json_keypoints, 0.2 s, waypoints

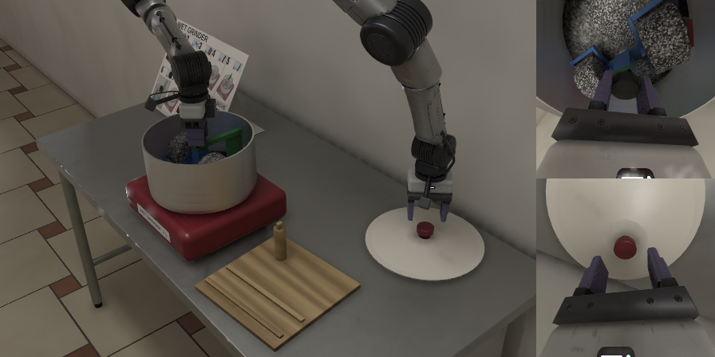R 169 -604 94, 0 -1 -100, -29 96 -1, 62. L 84 -66 233, 0 0 -100, 94 34 0, 39. Base. Camera -1054 -811 987, 75 37 -55, 42 -91 -4
{"right": {"points": [169.0, -603.5, 214.4, 180.7, -643.6, 94.6, 156.6, -564.9, 94.2]}, "left": {"points": [84.4, -66.5, 352.6, 111.7, -56.1, 232.5, 56.3, -76.4, 232.6]}, "base": [0.0, 0.0, 0.000]}

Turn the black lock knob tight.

{"right": {"points": [169.6, -604.0, 214.7, 181.5, -644.1, 94.9, 157.3, -565.4, 94.4]}, "left": {"points": [85.6, -67.5, 353.9, 118.7, -65.8, 233.8, 51.8, -68.6, 234.0]}, "base": [-0.2, -0.4, 0.000]}
